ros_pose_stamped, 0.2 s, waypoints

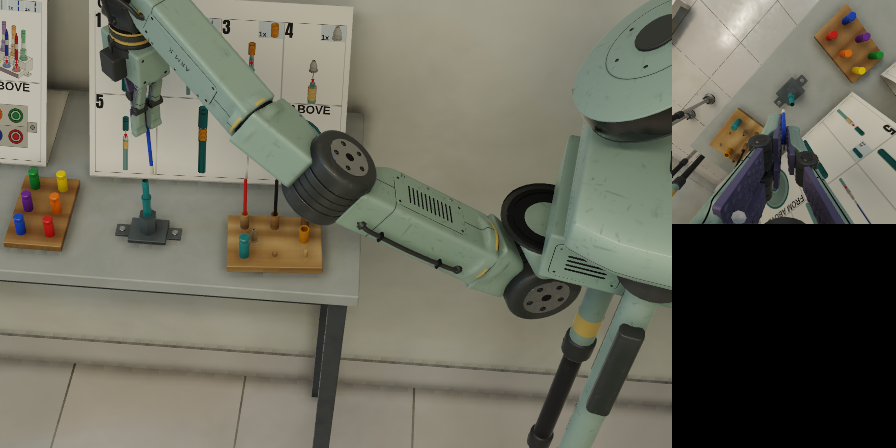R 813 1 259, -2 -1 -100, 85 -53 -1, 4. Camera 313 1101 1341, 12 -67 -73, -96 -26 7
pose: {position: {x: 0.8128, y: 0.0007, z: 0.2590}, orientation: {x: 0.876, y: 0.483, z: -0.012, w: 0.000}}
gripper: {position: 0.0042}

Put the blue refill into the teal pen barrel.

pose: {position: {x: 0.8291, y: -0.0040, z: 0.2626}, orientation: {x: 0.868, y: 0.496, z: -0.002, w: 0.001}}
gripper: {position: 0.0000}
